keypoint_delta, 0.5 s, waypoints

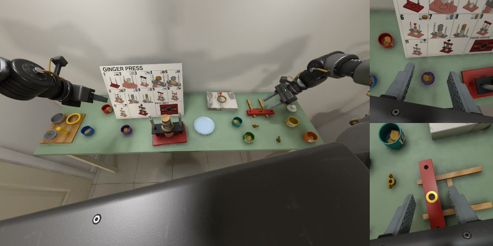R 481 552 471, -50 87 -1, -3 0 100, 53. L -352 371 344, 11 85 52, 98 0 -22, 53. Base. Camera 648, 0 85 52, 100 0 0

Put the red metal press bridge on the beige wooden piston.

R498565495 L501500501504500498495500500 B500500500
